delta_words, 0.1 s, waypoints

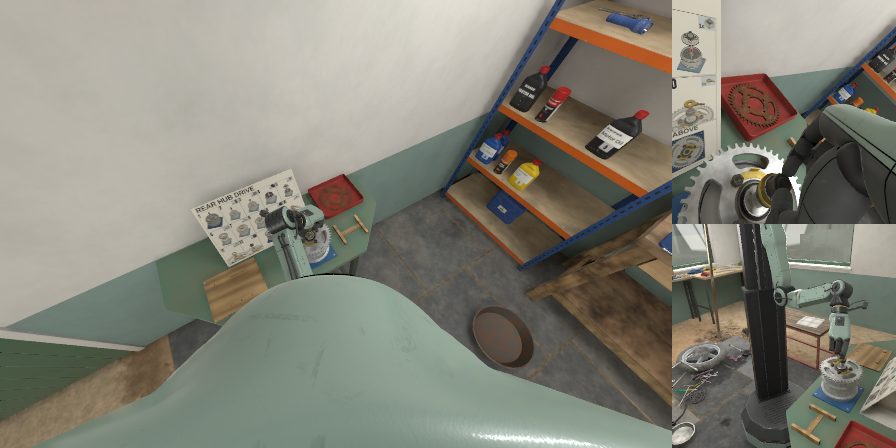R -104 794 474, -1 100 0, 58 0 81, 8, tips 22 37 129, 24 74 131, 8 54 76, -14 52 68. Base. Head -3 58. Camera 992, 0 85 53, 100 0 0

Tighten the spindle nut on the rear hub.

R left 1 down 2 cw 29 close 8t501508497i502491496m500500500r500499501 B500500500 E501499
